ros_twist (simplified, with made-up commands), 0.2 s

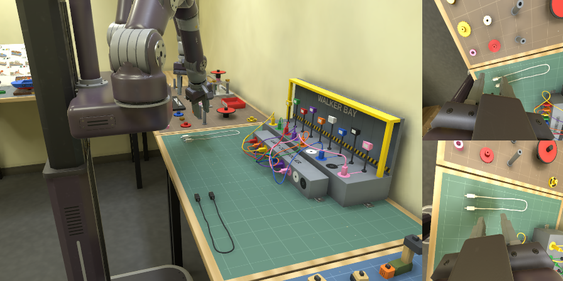R 321 256 131, 17 35 -92, 90 32 29, 36. L 292 418 175, -8 -3 -100, 89 -45 -5, 36. Base. Camera -2 -980 531, 26 89 -38, 96 -28 -1

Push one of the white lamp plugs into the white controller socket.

right_twist: {linear: {x: -0.064, y: 0.019, z: -0.052}, angular: {x: -0.45, y: -0.21, z: 1.18}}
right_gripper: {position: 0.036}
left_twist: {linear: {x: 0.000, y: 0.000, z: 0.000}, angular: {x: 0.00, y: 0.00, z: 0.00}}
left_gripper: {position: 0.036}
cmd_vel: {linear: {x: 0.000, y: 0.000}, angular: {z: 0.00}}
